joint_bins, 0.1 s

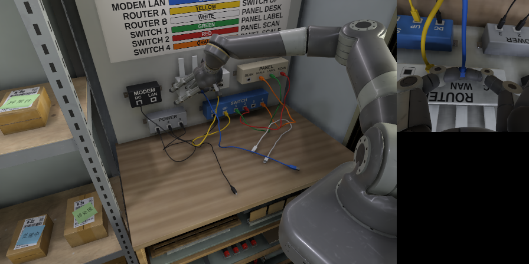R joints 54 77 83 95 -127 71 -50, 800 -101 225, 57 -11 -82, 19 98 1, 7, tips 0 -17 157, 30 126 156, 0 14 159, -30 126 155. Torso joints 882. Base. Camera 2 438 711, 68 -44 -59, -56 -82 -4

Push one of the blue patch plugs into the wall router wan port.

128 128 128 128 128 128 128 0 128 122 132 128 128 128 128 138 134 128 128 128 128 128 128 128
